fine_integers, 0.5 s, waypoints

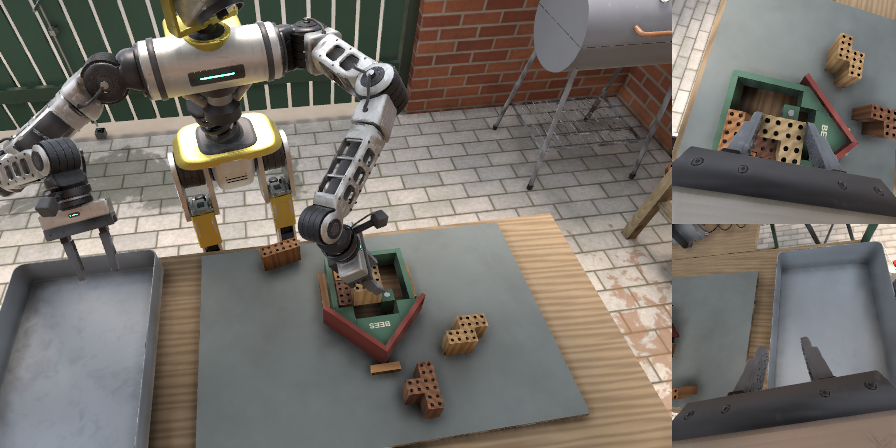R 427 -301 203, 64 3 -77, 5 -100 0, 45. L 556 198 126, 9 51 -86, 98 -18 0, 58. Base. Camera 1018 -58 916, -60 22 -77, 33 94 2
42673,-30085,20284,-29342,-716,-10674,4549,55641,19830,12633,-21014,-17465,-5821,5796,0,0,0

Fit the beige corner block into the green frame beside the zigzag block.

42693,-30089,20270,-29342,-716,-10678,4549,55653,19841,8562,-21014,-17469,-5845,4797,-2,1,-4
